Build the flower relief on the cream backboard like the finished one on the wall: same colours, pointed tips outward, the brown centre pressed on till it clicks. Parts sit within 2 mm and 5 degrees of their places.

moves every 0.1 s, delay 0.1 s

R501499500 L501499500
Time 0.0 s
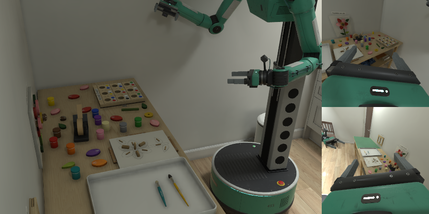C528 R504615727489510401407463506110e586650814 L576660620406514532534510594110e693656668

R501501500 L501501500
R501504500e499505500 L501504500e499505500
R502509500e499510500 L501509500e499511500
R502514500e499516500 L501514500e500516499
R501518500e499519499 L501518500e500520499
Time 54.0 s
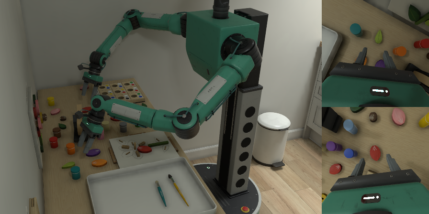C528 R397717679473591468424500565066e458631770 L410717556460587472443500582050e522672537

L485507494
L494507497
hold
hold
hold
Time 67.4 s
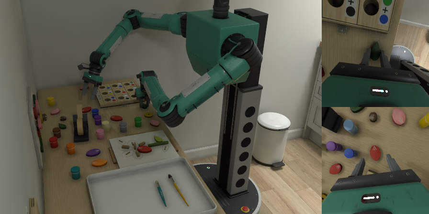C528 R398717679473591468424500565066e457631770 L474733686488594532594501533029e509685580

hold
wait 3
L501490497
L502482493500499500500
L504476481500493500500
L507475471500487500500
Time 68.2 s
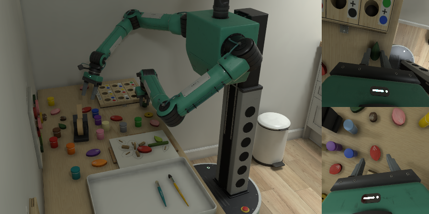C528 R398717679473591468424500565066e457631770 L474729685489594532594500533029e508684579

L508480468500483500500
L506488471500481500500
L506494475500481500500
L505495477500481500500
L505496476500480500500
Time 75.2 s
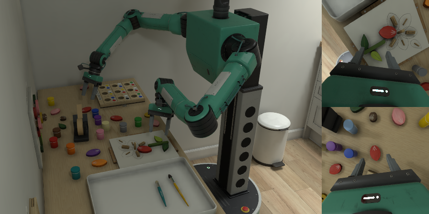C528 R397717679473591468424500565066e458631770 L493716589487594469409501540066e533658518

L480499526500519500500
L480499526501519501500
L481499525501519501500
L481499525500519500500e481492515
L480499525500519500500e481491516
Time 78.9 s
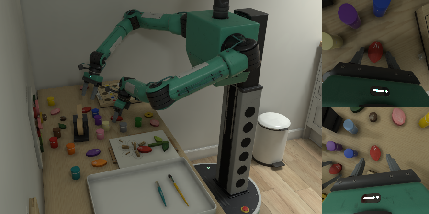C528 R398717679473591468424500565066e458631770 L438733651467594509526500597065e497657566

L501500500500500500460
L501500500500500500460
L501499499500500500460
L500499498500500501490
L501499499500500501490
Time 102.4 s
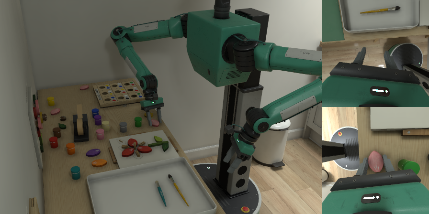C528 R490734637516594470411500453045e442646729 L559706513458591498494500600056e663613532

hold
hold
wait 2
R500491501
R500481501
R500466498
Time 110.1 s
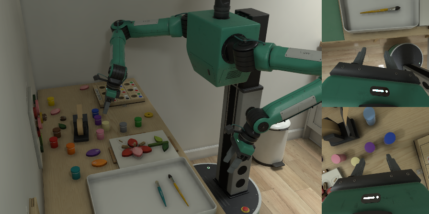C528 R425717646466594498495500600066e442638734 L559706513458591498494500600056e663613532

R488499528500519500500
R488500529500519500500e504499512
R487500528500519500500e504499512
R487499528500520500500e504499511
R488499528500520500500e504499511
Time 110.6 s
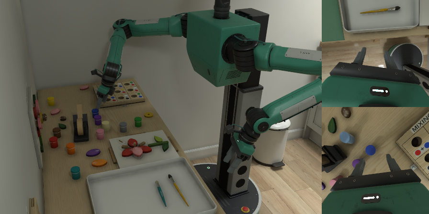C528 R418717660468594511531500595066e444638742 L559706513458591498494500600056e663613532

R488499528500519500500
R489499528500519500500
R489499528500519500500
R489500528500519500500
R489500527500520500500
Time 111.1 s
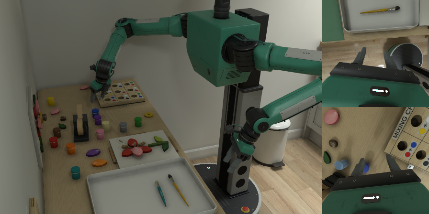C528 R411717674474594521563500578066e446638748 L559706513458591498494500600056e663613532

R489500527500520500500
R489499527500519500500
R489499527500519500500e503497507
R489499527500519500500
R489499527500520500500
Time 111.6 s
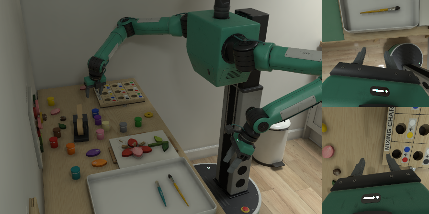C528 R404717688483594529586500550066e448638753 L559706513458591498494500600056e663613532

R489499527500520500500
R489499527500519500500
R489499527500519500500
R489500526500519500500
R489500526500519500500
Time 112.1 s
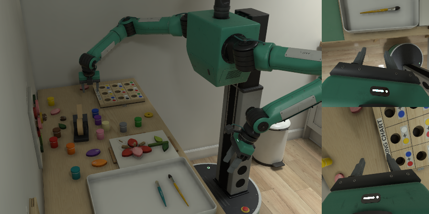C528 R397717702495594533599500516066e450638757 L559706514458591498494500600056e663613532

R490499526500519500500
R490499526500520500500
R489499526500520500500
R489499526500519500500
R489499526500519500500
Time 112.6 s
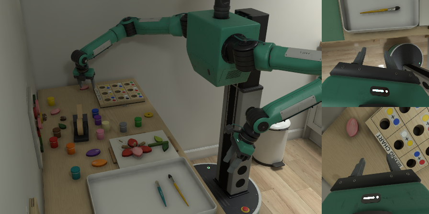C528 R391717715507594533598500480066e451639759 L559706514458591498494500600056e663613532

R488500528500519500500e498497498
R486500532501519500500e497498496
R482499538501518500500
R480501544500516500500
R480504542500512501500
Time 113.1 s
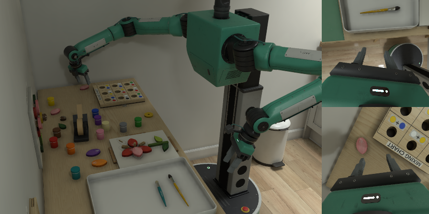C528 R382717732519594529585499448066e451639758 L559706514458591498494500600056e663613532

R484508534500506501500
R490510522 L501499500
R496509510
R499506503
hold
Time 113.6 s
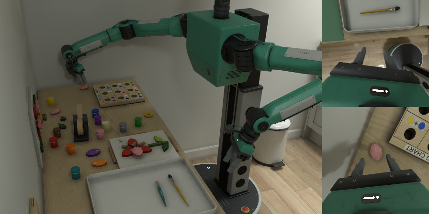C528 R375722745520594527581500441066e450642754 L559706514458591498494500600056e663613532

hold
hold
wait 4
R501499500500501500500
R501499499
hold
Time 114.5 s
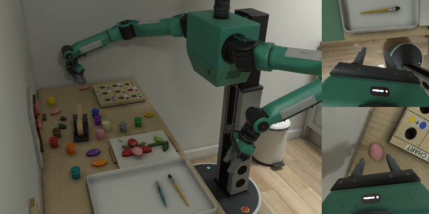C528 R375722745520594528580500440066e450642754 L559706514458591498494500600056e663613532

hold
hold
R504505502
R506512504500499500500
R508519506
R508522507
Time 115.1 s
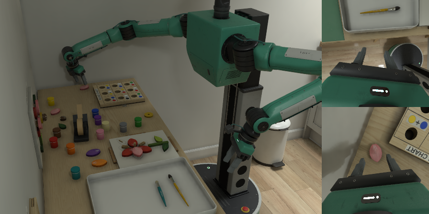C528 R376725745520594528581500441066e450644754 L559706513458591498494500600056e663613532

R507519506
R505513504
R503507502
R502503501
hold
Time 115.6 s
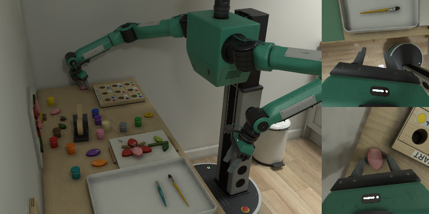C528 R379733748520594528581500441066e451647755 L559706514458591498494500600056e663613532

hold
R501499501500500500460
R501499500500500500460
R501499500500500500460
R500499500500500500490
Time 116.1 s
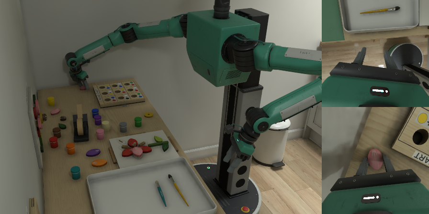C528 R379734748520594528581500441045e451647755 L559706514458591498494500600056e663613532

R500499500500500500490
R501499500500500500490
hold
hold
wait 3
R501491500
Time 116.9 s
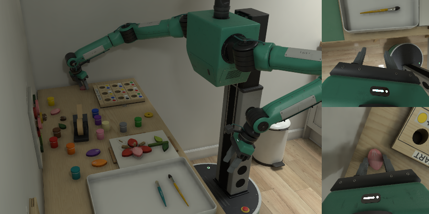C528 R379734748521594528581500441045e451647755 L559706514458591498494500600056e663613532

R503481498500499500500
R507468489500497501500
R513461479500494500500
R519463469500489500500
R522473463500484500500
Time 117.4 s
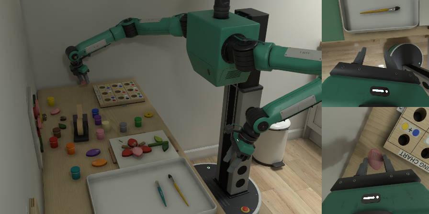C528 R383720742518594529584501446045e453641761 L559706514458591498494500600056e663613532

R522483463500482499500
R520490466500481499500
R518495468499481500500
R518497469499480500500e499495500
R518498469500480500500
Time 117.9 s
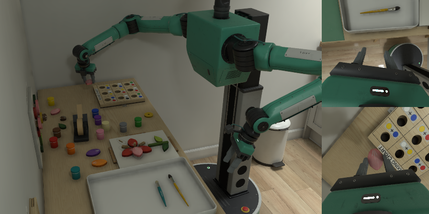C528 R394714723507594533598500478045e455637766 L559706513458591498494500600056e663613532

R518498468500481500500
R517499468500481500500
R517500469500480500500
R518500469500481500500
R518499468500481500500
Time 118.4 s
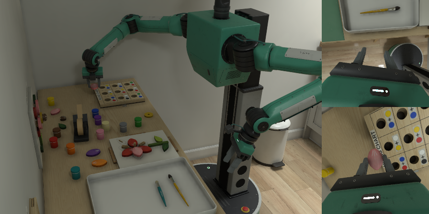C528 R403714707495594534599500515045e454637764 L559706513458591498494500600056e663613532

R518499468500481499500
R518499468500480499500
R518500468500481500500e492498487
R518500468500481501500
R517499468499481500500
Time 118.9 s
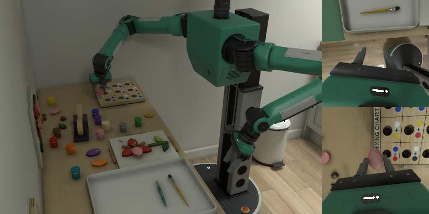C528 R413714689483594530587500548045e451637758 L559706513458591498494500600056e663613532

R518499468500480500500
R518499468500480500500
R518500468500481500500
R518500468499481500500
R519499467499481500500e491499479
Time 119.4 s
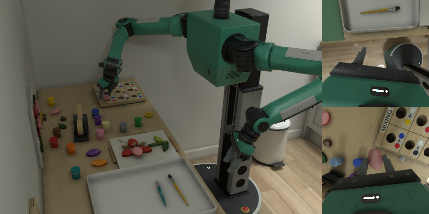C528 R423714672474594522565500576045e447638750 L559706513458591498494500600056e663613532

R519499467500480500500
R518499467500480500500
R518499467500481500500
R518499468500481500500
R519499468499480500500
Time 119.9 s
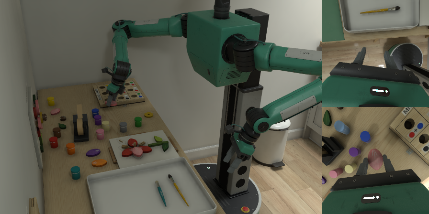C528 R433713654468594512533500594045e443639738 L559706513458591498494500600056e663613532

R520500468499480500500e494500476
R519500468500481500500
R519499467500481500500
R519499467500481500500
R520499467499480500500
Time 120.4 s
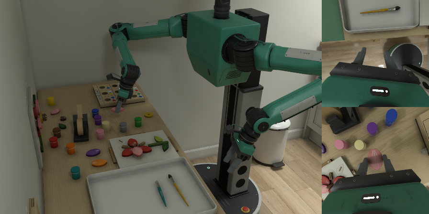C528 R443714637466594500497500600045e440639725 L559706513458591498494500600056e663613532

R520499468499480500500e497499474
R519499468500481500500e497497472
R519499468500481500500e498498472
R520499467499480500500e499499474
R520499468499480500500
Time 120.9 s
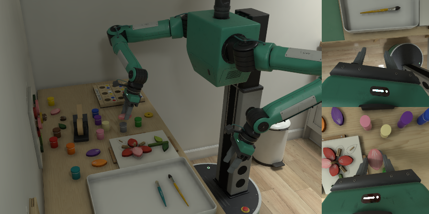C528 R454714619469594487462500592045e439639711 L559706513458591498494500600056e663613532

R520500468500481500500
R523501464500481500500
R525503460499481500500
R527507457499484500500e507505458
R527512457499487500500e510507455
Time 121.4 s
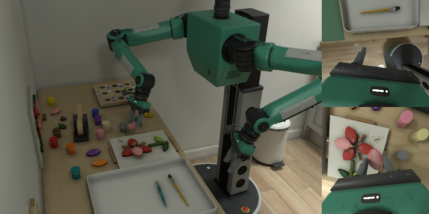C528 R466715599475594477432500574045e440640695 L559706513458591498494500600056e663613532

R522516465500492500500
R515518478
R507514490499499500500
R503509498
R501504501
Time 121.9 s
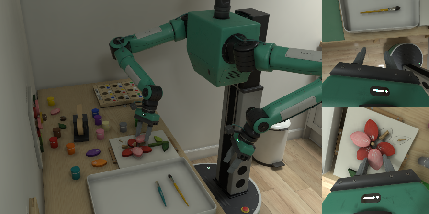C528 R475723586478594475425500566045e446645679 L559706513458591498494500600056e663613532

hold
hold
R500499501
hold
hold
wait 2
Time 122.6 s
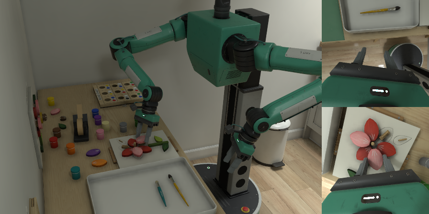C528 R475724585478594474425500566045e446646679 L559706513458591498494500600056e663613532

hold
R500499502
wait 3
R500502500501501500500
R500505500
R500506500
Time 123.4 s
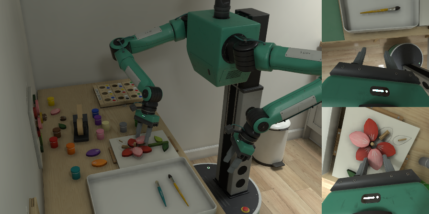C528 R475725585477594475426500567045e446647678 L559706513458591498494500600056e663613532

R500504501
R500503501
R500503501
R501502501
R501502501
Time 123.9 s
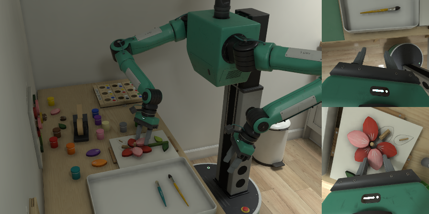C528 R474727585478594475426500567045e447648678 L559706513458591498494500600056e663613532

hold
hold
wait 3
R500499501500500500511
hold
hold
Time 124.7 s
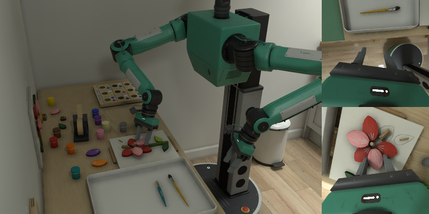C528 R474728585477594476426499567055e447649678 L559706513458591498494500600056e663613532

hold
R501495502
R502487503
R505476510500500500510
R510467520
R515461529e491477516
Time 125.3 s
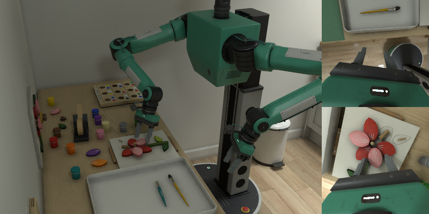C528 R475723587477594476426499567056e446646679 L559706513458591498494500600056e663613532

R518458533e491475518
R519458535e492475519
R519459535e494477518
R511465522e496478511
R499472498e499482498
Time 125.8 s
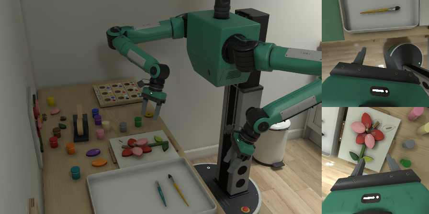C528 R483701603477594475426500567066e441633689 L559706513458591498494500600056e663613532

R487483475
R479492460
R478506459
R483522468
R490532482
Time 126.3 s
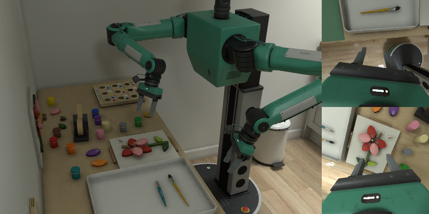C528 R477695590478594476426499567066e442629682 L559706513458591498494500600056e663613532

R496533493
R499526500499500501500
R501516502
R501508501
hold
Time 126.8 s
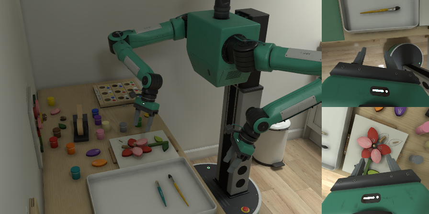C528 R474709585477594476426499567066e444638679 L559706513458591498494500600056e663613532

hold
hold
B499497504
B496490515
B492478530
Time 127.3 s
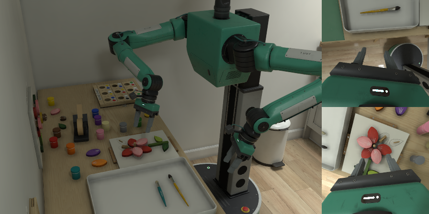C528 R475710585477594476426499567066e444639679 L560706513458591498494500600056e664613533

B489467545
B487458558
B485453566
B484450570
R500500500 B485450570
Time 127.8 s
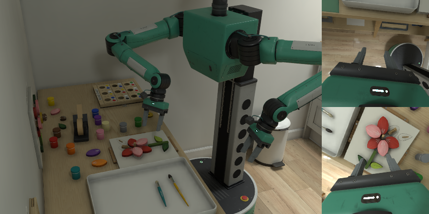C528 R487710587482594472415499553066e440639674 L583706532459591490476500597056e683613569

B486453566
B487459558
B489467546
B492478531
B496490515
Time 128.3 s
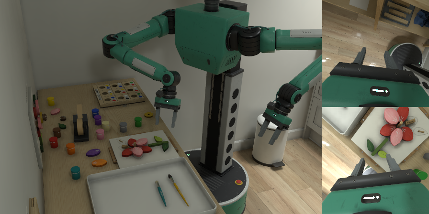C528 R502710593488594468405499532066e437639666 L608705560462591481455500589056e696613618

hold
hold
hold
hold
hold
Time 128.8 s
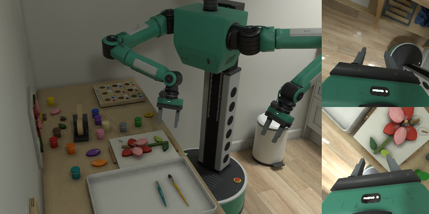C528 R504710592489594468405499530066e437639665 L611706562462591481453499588056e698613623

hold
hold
hold
hold
hold
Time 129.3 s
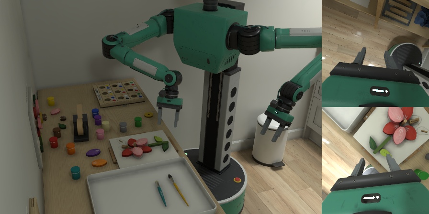C528 R504710593489594468405499530066e437639665 L611706563463591480453500588056e698613624

R496492502
R490485502
R474481502
R458482503
R448486504
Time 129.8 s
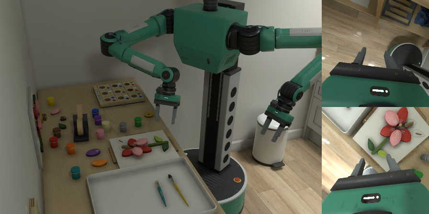C528 R498705593489594468405499530066e434636668 L611706563462591480453500588056e698613624

R445491504
R444495504e481493530
R444497503e483492529
R444498503
R444499504
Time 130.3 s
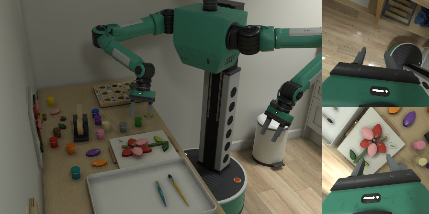C528 R470701594490594468405500530066e422631685 L611706563462591480453500588056e698613624

R444499504
R444499504499501500500
R444499504
R445499504
R445499506
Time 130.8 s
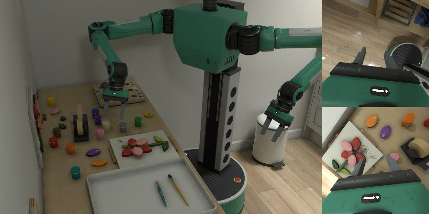C528 R440701594490594468405500531066e416631698 L611706563462591480453500588056e698613624

R445499509e495497516
R445499514
R447498518
R449499524
R452499528
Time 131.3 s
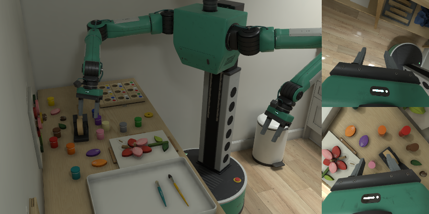C528 R410701599490594468405500531066e413631707 L611706563463591480453500588056e698614624

R455499534500501501500
R458499539
R463499543
R467499545e498497536
R471499548
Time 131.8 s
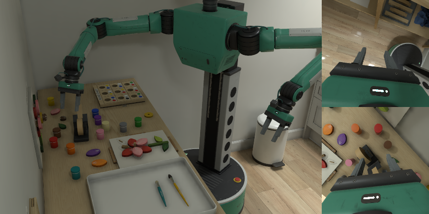C528 R386701616489594468405499531066e410632723 L611706563462591480453500588056e698614624

R473499549
R473500550
R474500550
R474502551500501500500
R474504550
